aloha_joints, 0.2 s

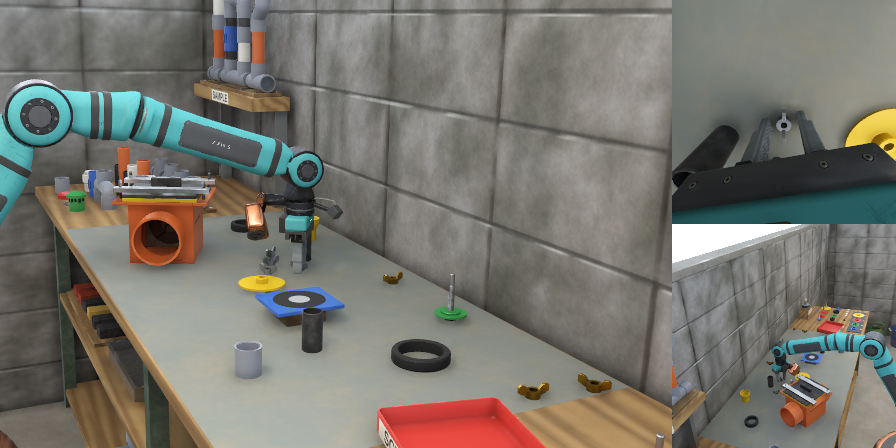R joints -17 27 81 0 71 -150, 872 250 12, 0 0 -100, -22 -97 0, 36. Camera 780 -1529 547, 9 97 -24, 100 -9 2
[-0.298, 0.471, 1.418, 0.004, 1.247, -2.619, 0.32]

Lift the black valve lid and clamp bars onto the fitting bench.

[-0.297, 0.463, 1.391, 0.004, 1.282, -2.606, 0.32]
